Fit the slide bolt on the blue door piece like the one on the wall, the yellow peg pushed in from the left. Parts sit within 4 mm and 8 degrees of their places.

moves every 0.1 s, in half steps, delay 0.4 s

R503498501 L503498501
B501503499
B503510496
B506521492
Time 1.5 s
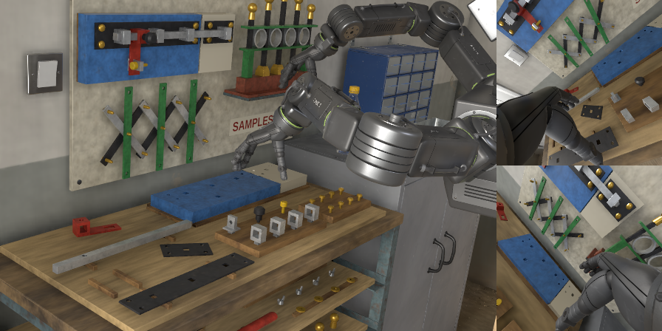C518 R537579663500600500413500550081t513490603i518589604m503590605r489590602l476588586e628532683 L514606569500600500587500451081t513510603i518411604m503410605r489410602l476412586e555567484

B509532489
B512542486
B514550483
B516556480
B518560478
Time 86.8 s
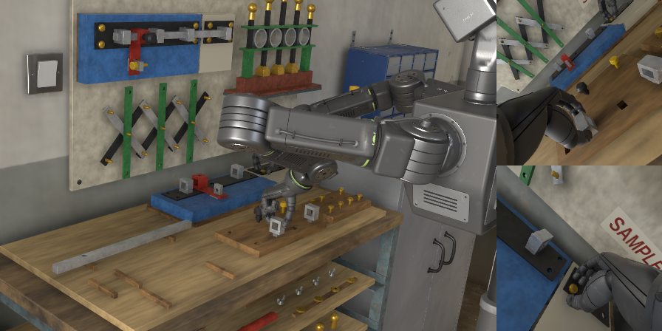C518 R521646699493600505424491564028t513519605i520560606m505559605r492534555l482533550e613577675 L527646600500600500576501435026t512481604i520443605m505443605r492466549l482466544e503572529

R624496424 L451422579e517442537
R625500421498500497500 L434452605e512468558
R625500421498500497500 L423478623
R625500421497500495500 L415490630
R627500420 L415496632
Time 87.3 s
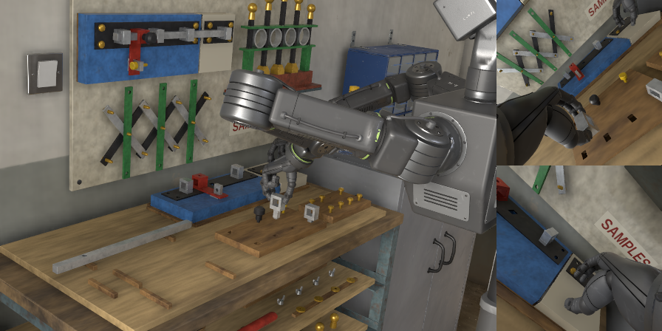C518 R535641691493600505424492564037t513514605i520565606m505564605r492534555l482533550e626570680 L525630603499600501576501436026t512481604i520443605m505443605r492465548l482466543e505560527

R627500420e594510503 L415498632
R622502420496500498500e587510498 L415500632
R614504425495500496500 L415500632
R591516441 L414500631
R562524460 L415502630
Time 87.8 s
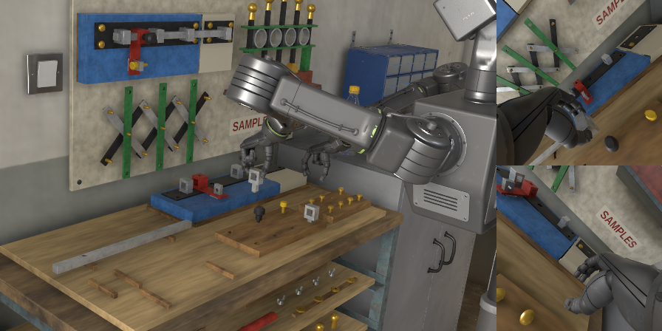C518 R558641676495600504424493565037t513514605i520565606m505564605r492534555l482533550e645570683 L511625625500600499576500435026t512481604i520443605m505443605r492465548l482466543e507557540

R534524476 L419520620
L429540605
L451558572r500499499l500499499
R504500495 L474562538
L491548512502500503500
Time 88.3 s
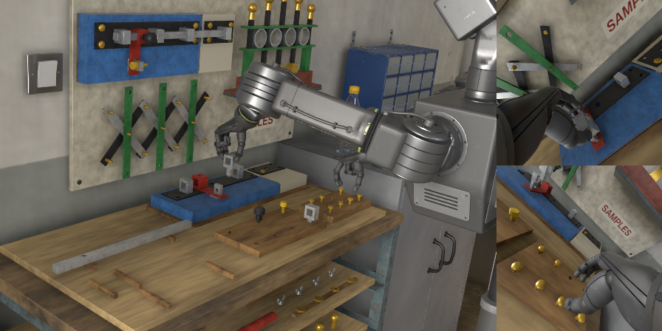C518 R578643664496600502424496565037t513514605i520565606m505564605r492534555l482533550e659573683 L495624651500600499576499435026t512481604i520443605m505443605r492465548l482466543e512564561

L497530499
hold
hold
hold
hold
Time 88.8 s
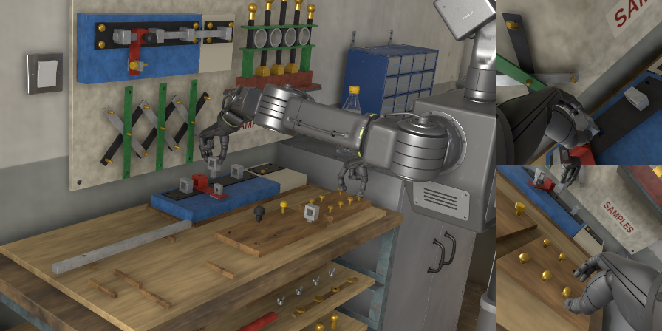C518 R580645663497600502424497565037t513514605i520565606m505564605r492534555l482533550e660574683 L486633665500600500576500435026t512481604i520443605m505443605r492464547l482465542e521576577

hold
hold
R500498496 L500498493
hold
L500496493
hold
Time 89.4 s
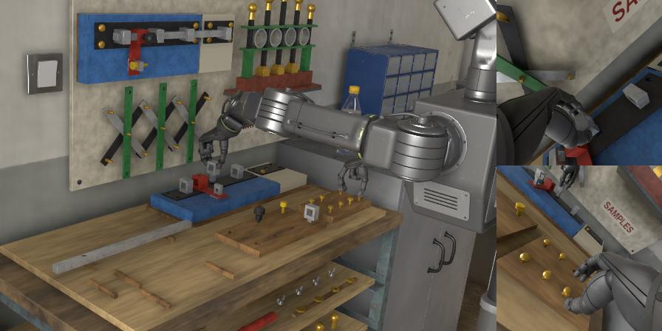C518 R580645662497600502424497565037t513514605i520565606m505564605r492534555l482533550e660574683 L485635665499600500576501435026t512481604i520443605m505443605r492464547l482465542e522577577

hold
hold
hold
hold
hold
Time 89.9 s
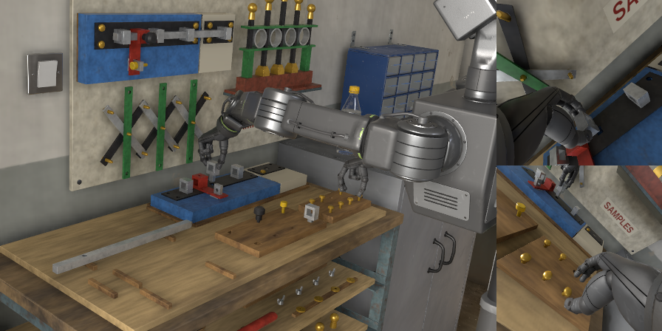C518 R580645662497600502424497565037t513514605i520565606m505564605r492534555l482533550e660574683 L485635665499600500576501435026t512481604i520443605m505443605r492464547l482465542e521577577

L501500495503502498500
L501502495505504497500
L501508495507504496500
L500514496
L500520496
L500526496
L502528496500500500500e508514509
L502530496
L502522496
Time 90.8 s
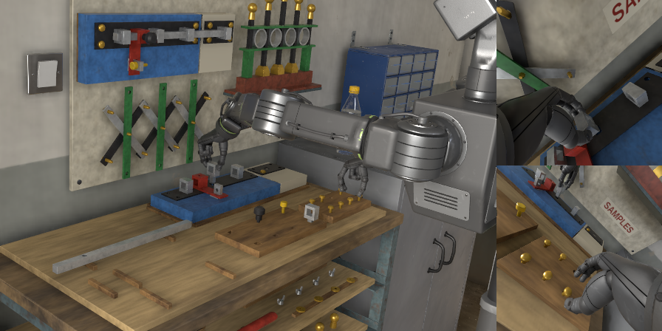C518 R580645662497600502424497565037t513514605i520565606m505564605r492534555l482533550e660574683 L485636665501600503575501434026t512481604i520443605m505443605r492464547l482465542e520578575

hold
hold
hold
R500510496t500504500i500496500m500497500 L501500497t500493499i499505499m501504499
R498520497t500506500i500494500m500495500 Lt500498500i500502500m500501500
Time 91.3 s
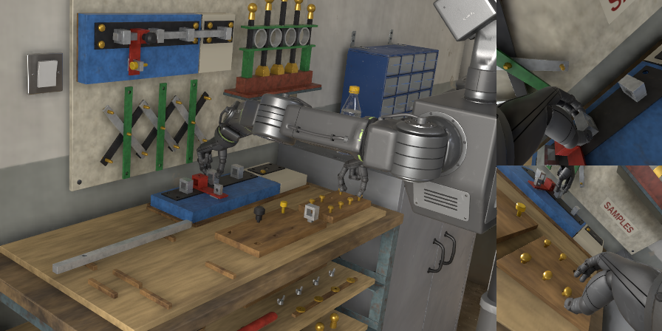C518 R580645662497600502424497565037t513514605i520565606m505564605r492534555l482533550e660575683 L485642665501600503575501434026t512481604i520443605m505443605r492464547l482465542e521581576

R498530497i500494500m500495500 Lt500501500i500499500m500499500
R498530497t500505500i500494500m500495500 Lt500501500i500498500
R500522496t500504500i500494500m500495500 Lt500501500i500498500m500498500
R501512497t500504500i500494500m500495500 Lt500502500i500497500m500497500
Rt500504500i500493500m500495500 L501498495t500505500i500493500m500494500r500500501l500501501
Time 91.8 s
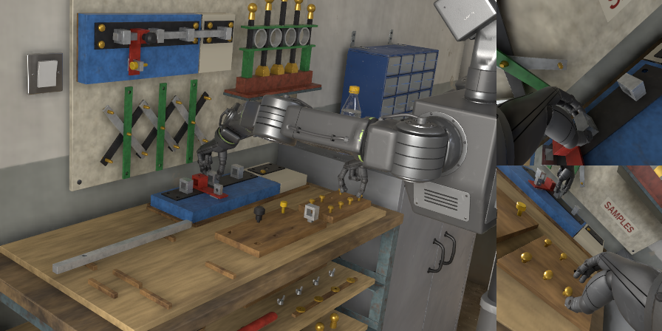C518 R580646662497600502424497565031t513518605i520561606m505562605r492534555l482533550e660575683 L485642665501600503575501434027t512482604i519443605m505443605r492464547l482465542e521581576

Rt500504500i500493500m500495500 Li500494500r500502503l501502502
Rt500505500i500493500m500495500 Lt501502500m500496500r500501505l500501503
Rt500505500i500493499m500495500 Lr500501503l500501503
Rt500500499i499498499m500497500 Lr500500502l500501505
Rt500506498i499496499m500498499 Lr500500502
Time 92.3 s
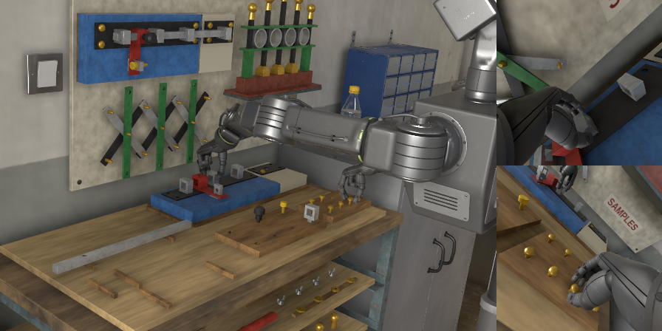C518 R580650662497600502424497565016t513524605i520552606m505554605r492534555l482533550e658577683 L485643665501600503575501434034t512485605i520438606m505438605r492464547l482465543e521581576

R501496497t501512496i498495498m500497498r500500497l500500498 Lt500498500i500501500r500500504l501500503
R501480497i499495498 Lt500499500m500501500r500500502
R501460497m500496498 Lt500499500r500500502
R497438499t501509498r500500498l501500498
R490424503r500500498
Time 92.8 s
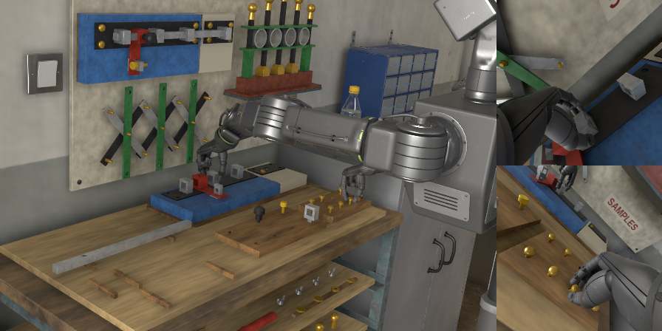C518 R580650662497600502424497565010t513525605i520546606m505549606r492534555l482533550e658577683 L485643665501600503575501434040t513487604i520434606m505434605r492466552l482467549e521581576

R464428521502498499500r500500498l500500498
R433440541
R405460559r500500498l500500498e433468504
R388476569e417472504
R381488573e409482502
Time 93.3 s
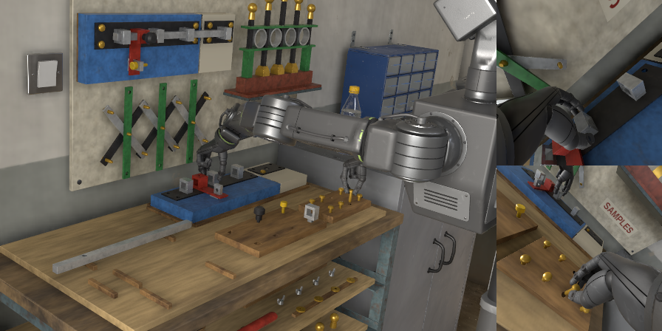C518 R579643662497600502424496565008t512527604i521546606m505550605r492534552l483533547e660574683 L485643665501600503575501434038t513486605i520435606m505435605r492466555l482467550e521581576

R377492575r500501498l500501499e404488498
R377496575e399496493
R377498575e396500488
R378498577e393506483
R378498577e392508477 L502494496
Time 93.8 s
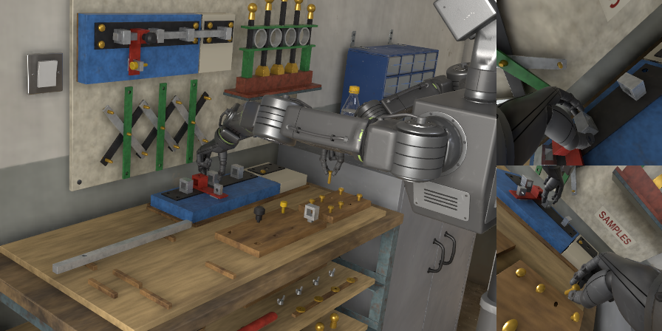C518 R563636673498600502423497564008t512527605i521546606m505550605r492534549l482533544e650569683 L485643665501600503575501434038t513486605i520435606m505435605r492466555l482467550e521581576

R378498577e386520471 L502476496
R378498577e384526463 L511456496
R382500575502502503500e382538455 L545450490
R391504567e387546448 L584458482
R414516552e399552450 L619472475499498503500
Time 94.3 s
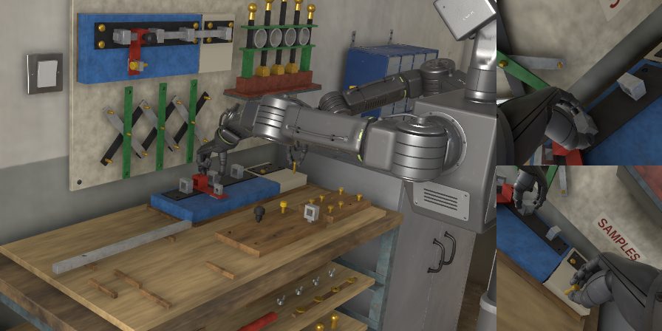C518 R540635688499600502423498564008t512527605i521546606m505550605r492535548l482534543e630568681 L485643665501600503575501434038t513486605i520435606m505435605r492466555l482467550e521581576

R442524536t502509497m500495497r500501499l500501499e425548458 L643486471
R470524520 L654492471
L659498471
L660498470498500501500e517474518
L660500470498500501500e525476527
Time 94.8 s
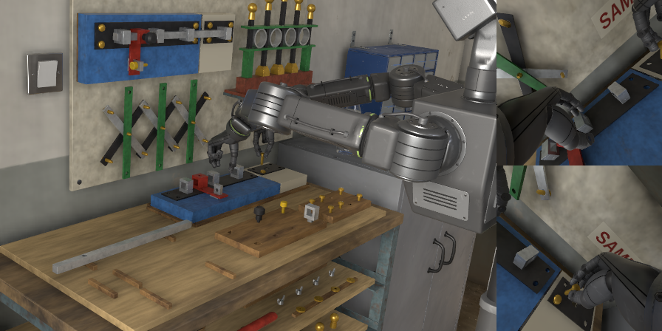C518 R518636703498600502424498565008t512527605i521546606m505550605r492535548l482534543e609574674 L495636663500600503575502434038t513486605i520435606m505435605r492466555l482467550e518573572

L660498470e533478537
L657502472499498503500e539488544
L646520473e541504548
L628540477e542520549
L589556483e529544539
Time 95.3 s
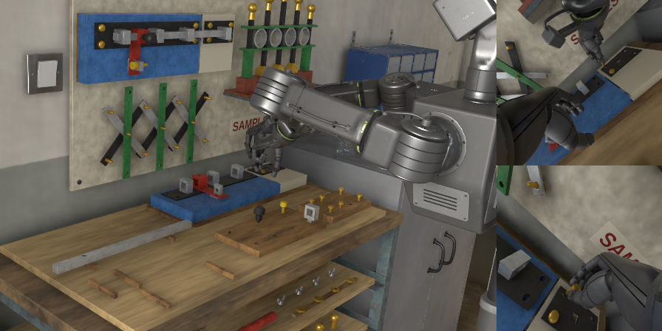C518 R513639705497600502424496565008t513527604i521546606m505550604r492535547l482535543e604578670 L524635658499600503576503435038t513486605i520435606m505435605r492466555l482467550e519566573

L551560489e513556523
L523546491e501554509
hold
hold
hold
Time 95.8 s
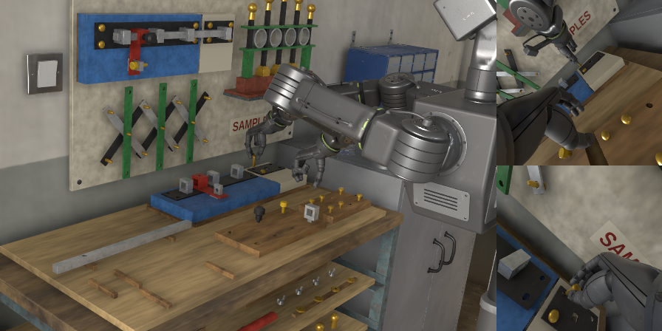C518 R514639706497600503424496565008t513527604i521546606m505550604r492535547l482535543e604578670 L550639654497600503576504435038t513486605i520435606m505435605r492466555l482467550e527567581

hold
hold
hold
hold
L500498500
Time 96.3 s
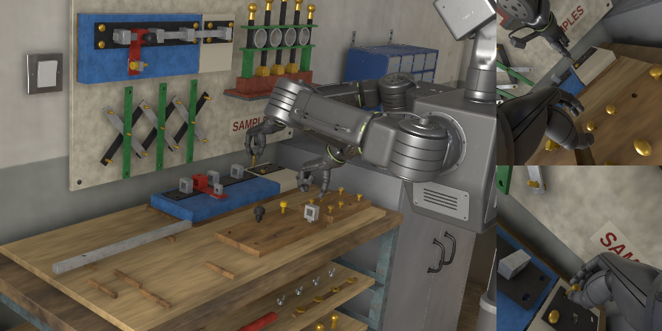C518 R514639706497600503424496565008t513527604i521546606m505550604r492535547l482535543e604578670 L553645653497600503576504435038t513486605i520435606m505435605r492466555l482467550e527573582

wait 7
R501498495
R502502492499500498500
R502506492
R502512492
R501520495
R501526495
R501530497
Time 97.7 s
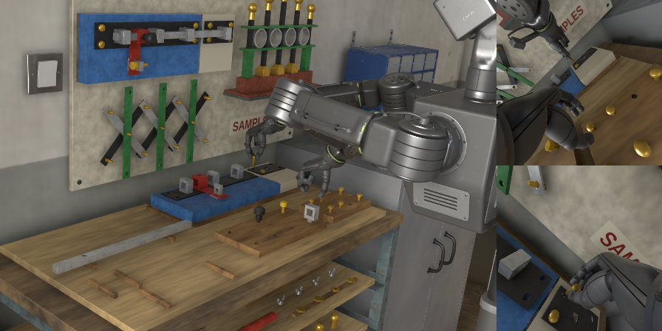C518 R514639705497600502424496565008t513527604i521546606m505550604r492535547l482535543e604578670 L553645653498600503576504435038t513486605i520435606m505435605r492466555l482467550e527573582

R501530497
R502524496
hold
R502504496
hold
